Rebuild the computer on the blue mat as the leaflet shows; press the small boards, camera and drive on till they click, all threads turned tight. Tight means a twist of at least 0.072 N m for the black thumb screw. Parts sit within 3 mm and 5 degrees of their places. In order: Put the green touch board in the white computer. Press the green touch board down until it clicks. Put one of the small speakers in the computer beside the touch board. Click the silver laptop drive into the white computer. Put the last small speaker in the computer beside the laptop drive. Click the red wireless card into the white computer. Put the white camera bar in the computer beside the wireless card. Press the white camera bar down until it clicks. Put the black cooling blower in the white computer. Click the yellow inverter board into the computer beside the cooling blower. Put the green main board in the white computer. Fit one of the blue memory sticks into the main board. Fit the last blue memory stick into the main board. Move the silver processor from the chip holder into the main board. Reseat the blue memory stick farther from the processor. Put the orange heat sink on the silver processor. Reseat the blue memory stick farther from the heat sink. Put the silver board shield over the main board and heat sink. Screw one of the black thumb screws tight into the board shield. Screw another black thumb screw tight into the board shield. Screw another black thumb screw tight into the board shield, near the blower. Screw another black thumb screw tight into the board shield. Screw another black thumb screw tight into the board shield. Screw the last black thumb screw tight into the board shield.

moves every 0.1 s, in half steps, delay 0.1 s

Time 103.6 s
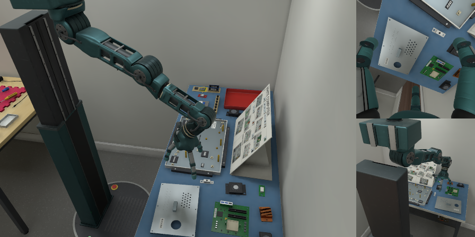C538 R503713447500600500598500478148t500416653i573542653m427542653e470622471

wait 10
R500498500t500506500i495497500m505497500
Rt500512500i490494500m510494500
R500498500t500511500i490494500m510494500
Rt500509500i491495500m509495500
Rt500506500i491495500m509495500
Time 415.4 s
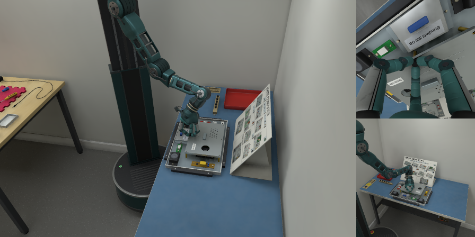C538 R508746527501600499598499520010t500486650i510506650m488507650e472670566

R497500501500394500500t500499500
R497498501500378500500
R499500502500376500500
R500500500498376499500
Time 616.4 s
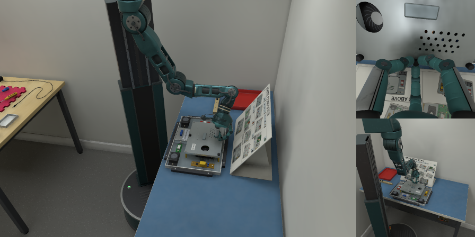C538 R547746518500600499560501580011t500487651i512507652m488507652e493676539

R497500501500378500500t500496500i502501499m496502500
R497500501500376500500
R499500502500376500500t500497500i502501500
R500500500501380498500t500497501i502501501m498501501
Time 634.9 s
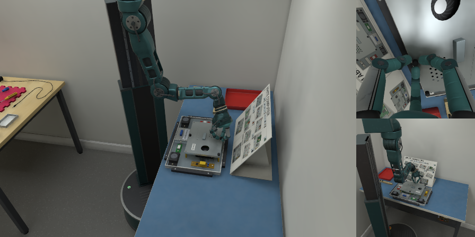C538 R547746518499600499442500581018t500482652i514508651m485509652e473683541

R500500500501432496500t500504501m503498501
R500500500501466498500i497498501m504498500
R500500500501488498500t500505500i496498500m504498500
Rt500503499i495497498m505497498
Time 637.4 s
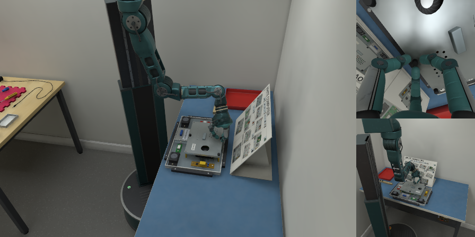C538 R547746518499600500461499592021t500480652i516509652m484509652e475682541

R501498498499414497500t500504501i497498501m503498501
R501498498500448496500i497498501
Rt500504500i496498500
R500502500501504498500t500501499i498499499m502499499
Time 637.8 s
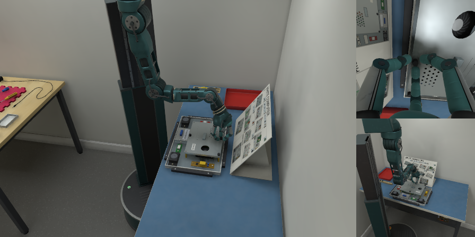C538 R547746518500600499415500553018t500483653i515509653m485509653e468684540

R500502500500538500500t500505498i494496497m506496497
R499500502500576500500t500509496i489493494m511493494
R502500501500602500500t500513494i484491491m516491491
R502500501500614500500i487493492
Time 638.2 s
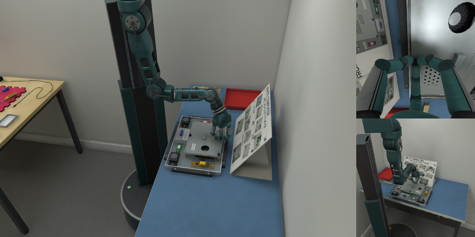C538 R547746518500600500430500572009t500486652i510506651m489506651e469683541

R503498499500620500500i488493493
R503498499500624500500
R501498498500624500500t500507497i493496496m508495495
R501498498500624500500t500501499i499499499m502499499
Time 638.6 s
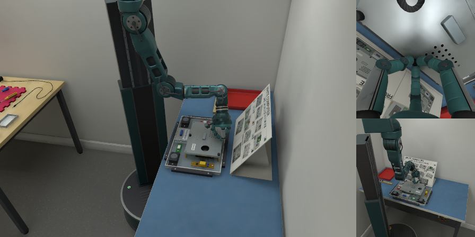C538 R547746518501600500506500600008t500487651i509505651m490506651e482680541

R501498498499588502500t500499500i501500500m499500500
R501498498501498503500t500498500i501501500m499501500
R500500500502418501500t500498500i501500500m498501500
R497500501502382501500t500497500i501501499m498501500
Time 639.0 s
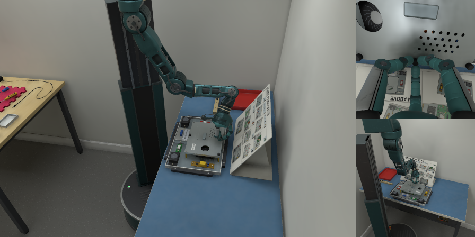C538 R547746518500600499555501584011t500486652i512507651m488507652e492676539

R496500500500376500500t500497500i502501499m497502500
R498500499500376500500t500498500
R500502500500378500500t500498501i503502501m497502501
R503500499501384498500i503502502
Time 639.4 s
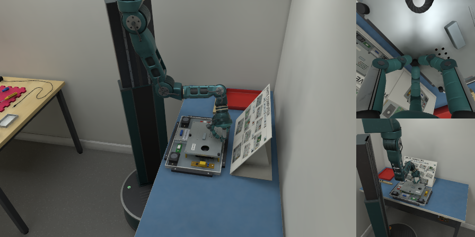C538 R547746518499600500473500596017t500482652i513508650m486508651e477682541

R500500500501396496500t500501501i501501502m501500501
R500500500500428496500t500505500i498499501m503498500
R500500500499460497500i496498500m504498500
R500500500501492498500t500505500i496497500m504498500
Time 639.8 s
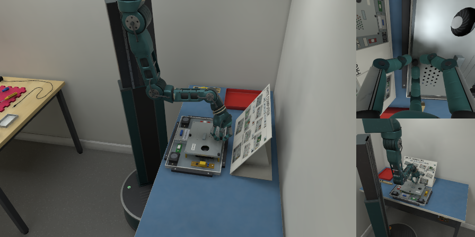C538 R547746518500600499417500556018t500483653i515509652m485508652e468684540

R500500500502516501500t500502499i497498499m503498499
R500500500502552501500t500506497i492496496m508495496
R500502500500586500500
R500500500500610500500i495497497m506497496
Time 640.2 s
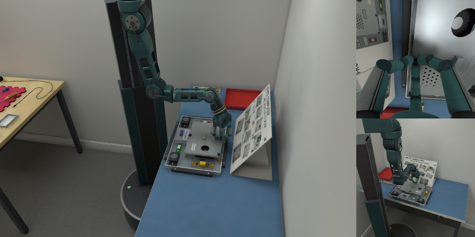C538 R547746518500600500423500564010t500486652i511506652m488507652e469683540

R500500500500618500500t500506497i494497497m507496496
R500500500500624500500t500508497i493496496m509495495
R500500500498624499500i492495496
R500500500500624500500t500503499i497498498m504497498
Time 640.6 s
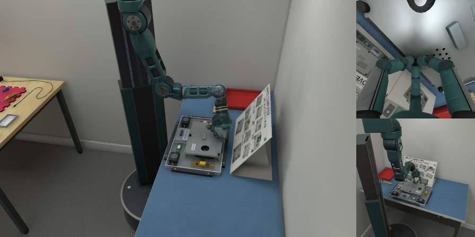C538 R547746518500600500493500600009t500487652i510506651m489506652e480681541

R500500500500620500500t500499500i501500500m499500500
R501500498501554503500t500498500m499501500
R500500500501460503500t500498500i501501500m498501500
R500500500502396501500t500497500i502501500m498501500
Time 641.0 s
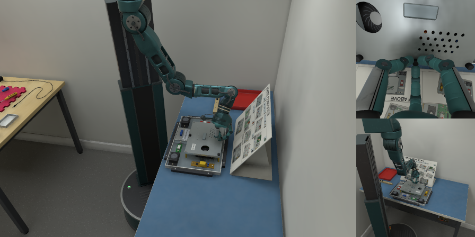C538 R547746518500600499560500580011t500486652i512507652m488507652e493676539

R497500501500378500500t500495500i503502500m497502500
R498500499498376499500t500495500
R500500500498376499500m498501500
R501500498501380498500t500499500
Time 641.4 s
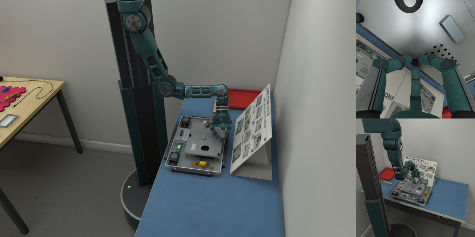C538 R547746518499600500487500599018t500482652i514508652m485509652e480681541

R501500498501386498500m498501500
R501498498499404497500t500503501i497498501m503498501
R503498499499440497500m502499501
R502498501499472497500t500504501m503498501
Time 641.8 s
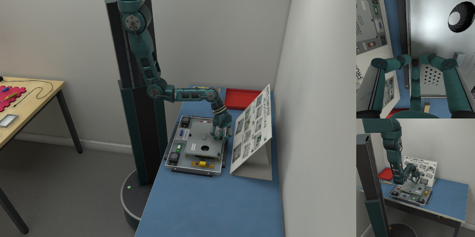C538 R547746518499600499421499561020t500481652i515509652m484509652e468683540

R502500501501490498500t500505500i497498500m503498500
R500500500t500504498i495497497m505497497
Rt500508496i489494494m511494494
Rt500510495i486492492m514492492
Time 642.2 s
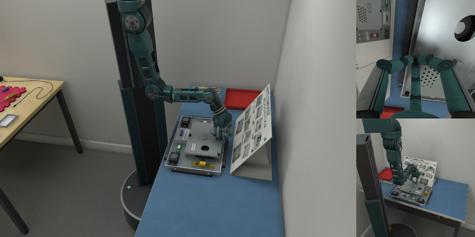C538 R547746518500600499413500550011t500486653i512507653m488507652e467684540

R500500500500504500500t500513494i483490490m517490490
R500498500500510500500t500515492i480489487m520488487
R500498500500532500500t500514492i481489488m519489488
R500500500500568500500t500513493i483490489m518490489
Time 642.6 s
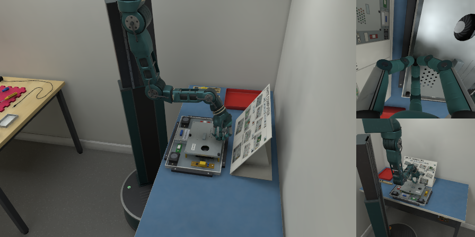C538 R547746518500600499415500553008t500488652i510506652m489506652e467684540

R500500500500596500500i484491490m517490490
R500500500500612500500t500512494m516490490
R500500500500620500500t500511494i485491491m516491490
R500500500500624500500i486491491m515491490
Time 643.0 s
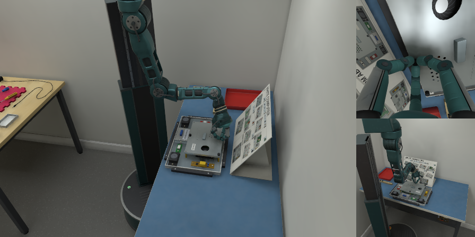C538 R547746518500600500459500591007t500488651i510506652m490506652e474682541

R500498500500624500500t500508496i490494494m511494494
R500498500500626500500t500502499i497498498m503498498
R501498498500604500500t500499500i501500500m499500500
R501500498499518502500t500499500i501501500
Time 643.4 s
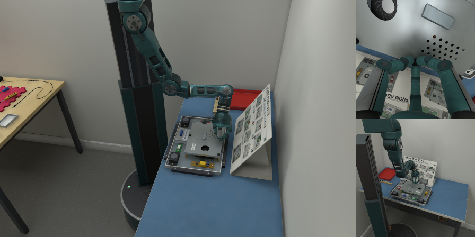C538 R547746518501600500544500590008t500487652i510506652m489506652e489678540

R500500500501430503500t500498500i501501500m499501500
R497500501502384501500t500498500i501501500m498501500
R498500499500376500500t500495500i505503500m495503500
R500500500500376500500i506503500
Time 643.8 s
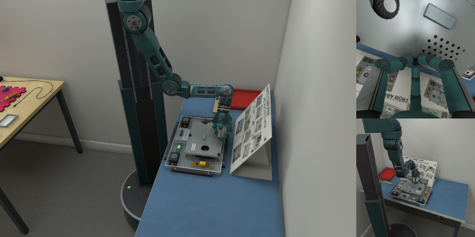C538 R547746518500600500521500598013t500485652i512507652m487507652e485679540

R500500500500376500500
R500500500501384498500i502501500
R500500500501390498500t500501500i499500500m501500500
R501500498499418497500t500504500i496498500m503498500
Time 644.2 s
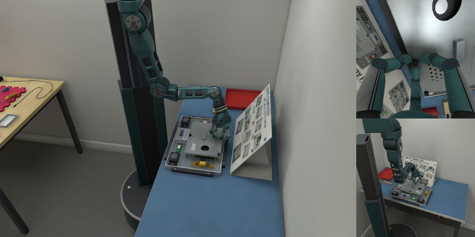C538 R547746518499600500440499580023t500481652i517510652m483510652e472683541

R501500498500454496500
R502500501501488498500t500504500i496498500m503498500
R499500502503510499500t500504500i496498500m504498500
R499500502500544500500t500501500i498499500m501499500
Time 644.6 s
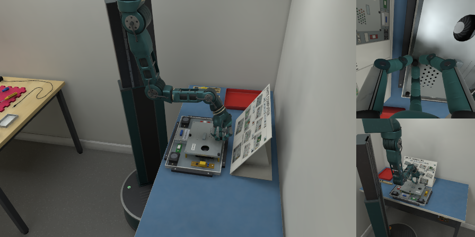C538 R547746518500600499414500552015t500485652i514508652m486508652e467684540

R499500502500578500500t500507497i491495495m509495495
R500500500500602500500t500514492i483490488m517490488
R500500500500616500500t500520488i477487483m523487483
R501500498500624500500t500510495i488493493m513493493
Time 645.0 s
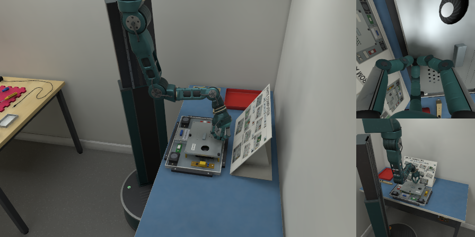C538 R547746518500600500447500585008t500487652i510506650m489506651e472683541

R503498499500626500500t500500501i500500501m500500501
R503498499498582499500t500498501i503502502m498501501
R501498498499488502500t500497500i503502501m498501500
R500500500501412503500t500497500i503502500m498501500
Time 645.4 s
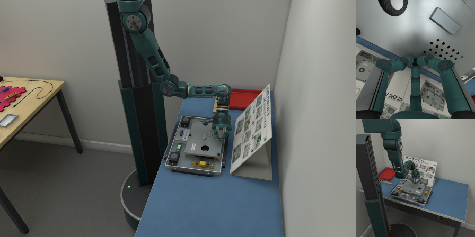C538 R547746518501600499522501598010t500486652i511506651m488507652e485679540

R498500499502380501500t500496500i503502500m497502500
R497500501501378498500t500496500i503502500
R498500499501382498500
R503500499499398497500t500503501i498499501m502499501
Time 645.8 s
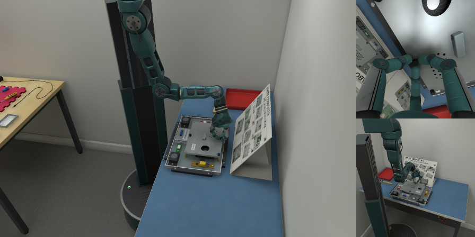C538 R547746518499600500453499588018t500482652i514508652m485508652e474683541

R505498498499444497500
R503500499501488498500t500504500m503498500
R500500500501508498500t500502499i498499499
R499500502501510498500t500508496i491495495m509495495
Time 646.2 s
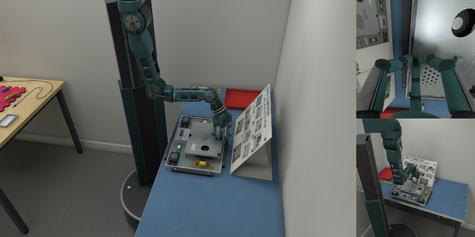C538 R547746518500600499419500559014t500484653i513507653m487508653e468683540

R499500502500506500500t500514493i483490489m517490489
Rt500517490i478488485m522487485
Rt500517491
hold
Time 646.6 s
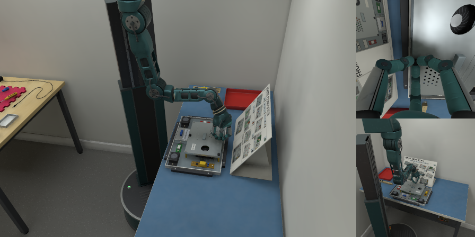C538 R547746518500600499422500563007t500488651i510506651m490506651e468683540

Rt500517491i478487485m522487485
Rt500518490i477487484m523487484
Ri477487483
R500496500i478487484
Rt500517490m522487484
Ri479488485m521488485
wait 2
R500498500500508500500t500518490i478487484m522487484
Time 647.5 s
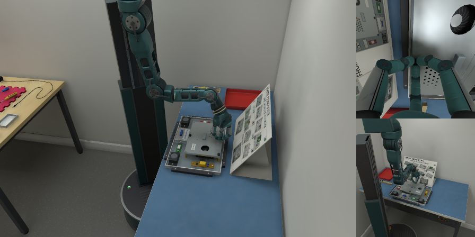C538 R547746518500600500422500563007t500488651i510506651m490506651e468683540

R500498500500516500500
R500496500500526500500
R500496500500534500500
R500498500500542500500
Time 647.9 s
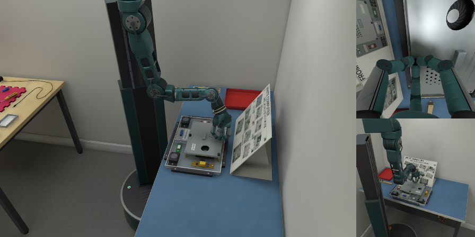C538 R547746518500600500431500572007t500488651i510506651m490506651e469683541

R500498500500546500500
R500498500500540500500
R500498500500528500500
R500500500500498500500t500518489i477487483m523487483
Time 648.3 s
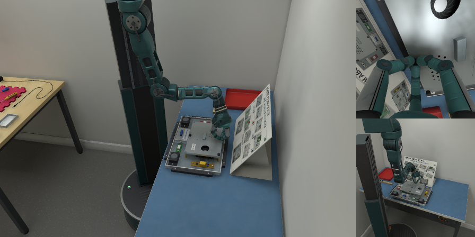C538 R547746518500600500454500589007t500488651i510506651m490506651e473683541

hold
hold
hold
hold
R500500500500518500500
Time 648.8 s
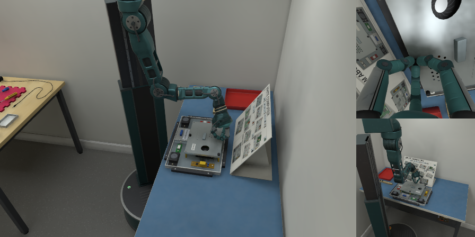C538 R547746518500600500451500587007t500488651i510506651m490506651e473683541

R500500500500534500500
R500500500500542500500
R500500500502542501500
R500500500502542501500
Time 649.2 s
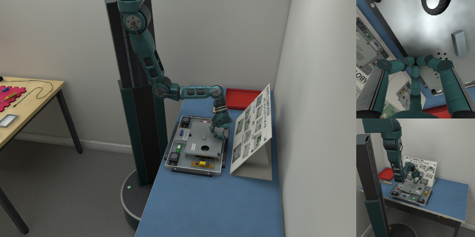C538 R547746518500600500468500595007t500489651i510506651m490506651e476682541

R500500500500542500500
R500500500499542502500
R500498500499540502500t500514492i482490488m518490488
R500498500500526500500t500505498i494496497m506496497
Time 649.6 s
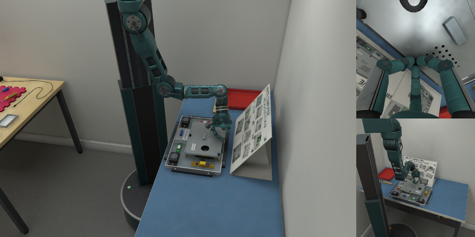C538 R547746518500600500496500600007t500489651i510506651m490506651e481681541

R500498500500510500500t500499500i501500500m501500500
Rt500499500i501501500m499500500
Rt500499499i501501499m499501499
Rt500498499i501501499m499501499
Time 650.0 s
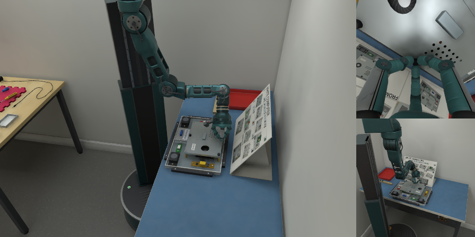C538 R547746518500600500508500600011t500486652i512507652m488507652e483680541

Rt500497499i503502499m497502499
Rt500497500i503502500
R500496500
R500484500t500498501i503502501m498501501
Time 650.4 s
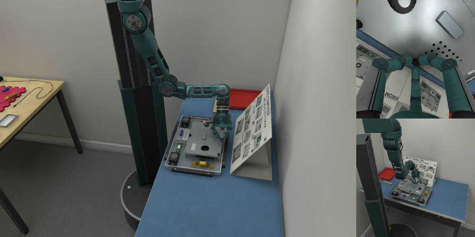C538 R547746518500600500508500600017t500483651i514508651m485509651e483680540

R500476500t500497501i502501501
R498482499i502501501m498501501
Rt500498501
Ri501501501m499501501
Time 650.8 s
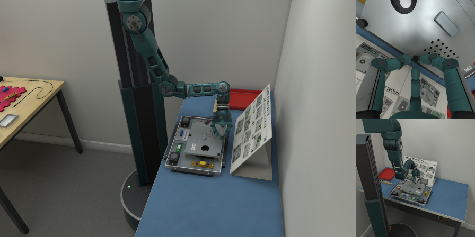C538 R547742518500600500508500600022t500480652i516509652m483510652e483680541

hold
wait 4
R505490504500488500500t500501500i499499500m501499500
R508480507500476500500
R511480511500460500500
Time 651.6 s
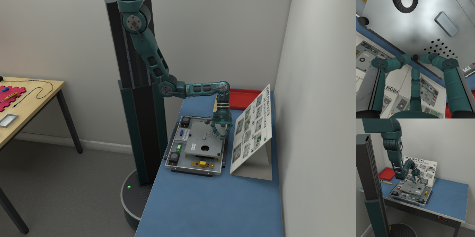C538 R548741518500600500503500600023t500480652i517510652m483510653e482680541

R516488515500446500500
R519496518500434500500
R522500519500426500500
R522502521501420498500
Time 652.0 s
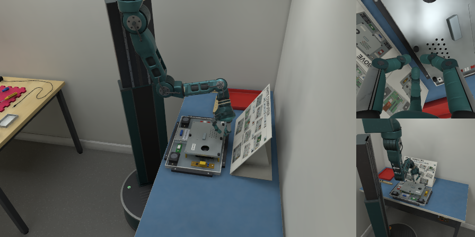C538 R551739521499600500463500593022t500481652i516509652m483510653e479681541

R524504522501420498500
R519504518501428498500
R518504515501436498500
R515502512501450498500
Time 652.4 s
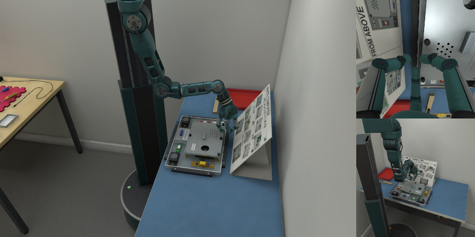C538 R555740526500600500421500561022t500481652i516509652m483510653e476682541

R512502509500464500500
R505502504500480500500
hold
hold
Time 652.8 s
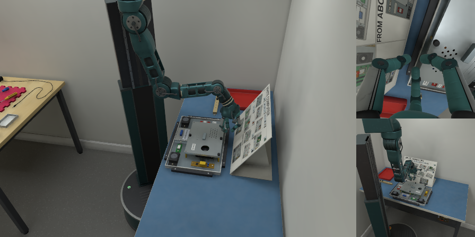C538 R557740527500600500409500542022t500481652i516509652m483510653e476682541

R500498500
B500500501
B497500508
B491500521
R501500503 B484499538
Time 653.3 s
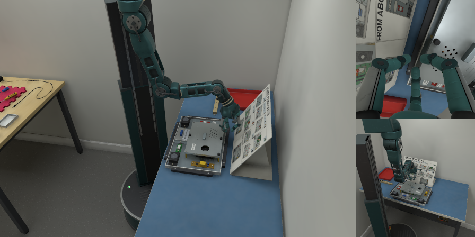C538 R557740529500600500409500541022t500481652i516509652m483510653e475682541

R500500506 B477499555
B472498567
B469498577
R498498504 B467497583
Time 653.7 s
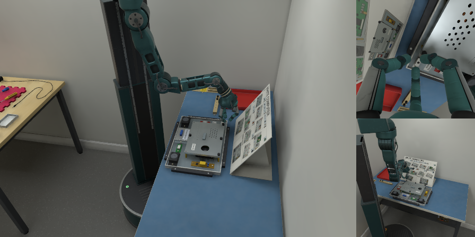C538 R558740554500600500404500528022t500481652i516509652m484510653e475682552

B466497584
B467497581
B470497575
B474497565
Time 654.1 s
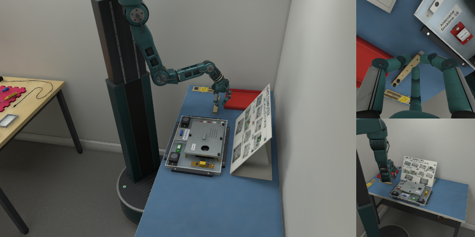C538 R551740590500600500400500506022t500481652i516509652m484510653e471682570

B479498551
B485498535
B491499518
R503502495
